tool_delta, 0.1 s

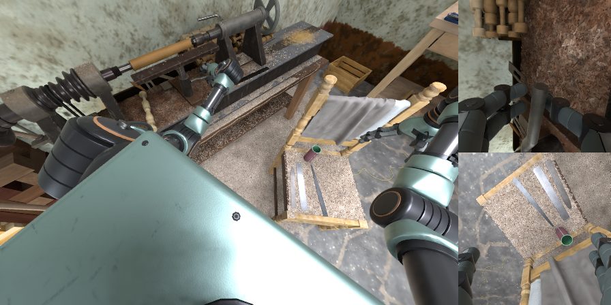R 553 468 270, 0 100 0, -80 0 60, 126, tips 0 -75 146, 12 74 147, -12 74 147. L -117 482 695, -53 53 66, 33 85 -41, 15, tips 0 15 146, 12 -16 146, -12 -16 146. Camera 1368, 0 88 48, 100 0 0

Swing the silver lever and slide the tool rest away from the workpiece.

R500500500500500500500 L500500500500500500492t500495500i500504500m500504500
